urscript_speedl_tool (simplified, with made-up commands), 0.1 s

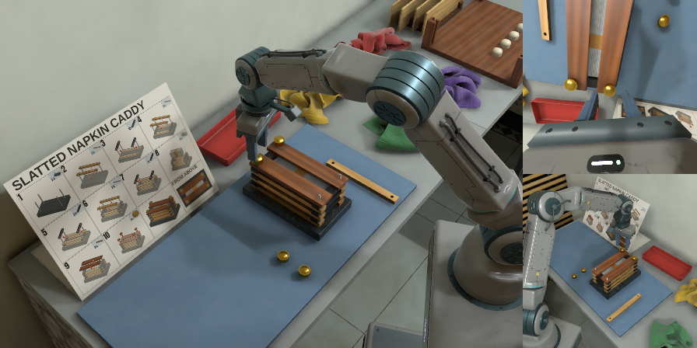R -11 923 943, 0 100 0, -43 0 -91, 42. Base. Camera 1091, 0 73 68, 100 0 0

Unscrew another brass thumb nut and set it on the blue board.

speedl(in_tool([0.000, 0.001, 0.082, 0.00, 0.00, 0.00]), a=5)
rq_move(157)
set_base([0.000, 0.000, 0.00])
